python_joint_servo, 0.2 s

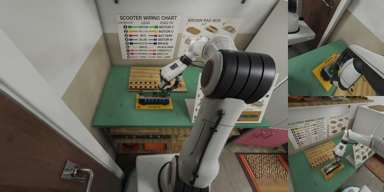R joints 17 17 95 -5 113 -166, 514 -24 116, -1 4 -100, -29 96 4, 8, tips 24 45 154, 25 86 156, 9 64 89, -14 61 79, -31 60 72. Torso joints 371. Base. Camera 20 152 635, 66 -3 -75, -5 -100 0
arm.servo_j([0.291, 0.300, 1.651, -0.090, 1.965, -2.903])
arm.gripper.move(0.008)
arm.move_thumb(0.024, 0.045, 0.154)
arm.move_index(0.025, 0.086, 0.156)
arm.move_middle(0.009, 0.064, 0.089)
arm.move_ring(-0.014, 0.061, 0.079)
arm.move_little(-0.031, 0.060, 0.072)
torso.move(0.371)
base.move(0.000, 0.000, 0.000)

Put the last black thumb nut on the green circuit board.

arm.servo_j([0.293, 0.304, 1.648, -0.092, 1.967, -2.904])
arm.gripper.move(0.000)
arm.move_thumb(0.026, 0.054, 0.151)
arm.move_index(0.027, 0.076, 0.152)
arm.move_middle(0.009, 0.063, 0.090)
arm.move_ring(-0.015, 0.061, 0.079)
arm.move_little(-0.030, 0.059, 0.072)
